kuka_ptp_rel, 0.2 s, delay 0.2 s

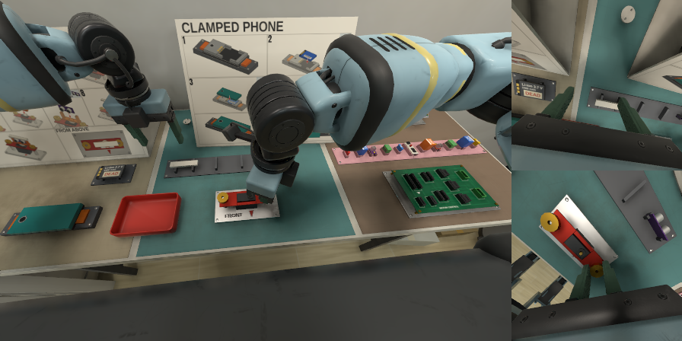R joints 132 24 -96 121 96 -83 34, 387 -50 56, 0 1 -100, 88 -47 0, 22. L joints 137 38 -104 95 -79 84 -126, 552 199 77, 0 0 -100, -1 -100 0, 80. Torso joints 320. Base. Camera 212 -6 406, 56 -6 -83, -10 -99 0

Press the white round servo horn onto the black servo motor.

R: PTP_REL {A1 0.63, A2 -0.02, A3 -0.78, A4 -0.11, A5 0.42, A6 0.76, A7 23.94}
R: GRIP(0.0)
L: PTP_REL {A1 -0.08, A2 0.00, A3 -0.03, A4 -0.04, A5 -0.03, A6 -0.05, A7 -0.04}
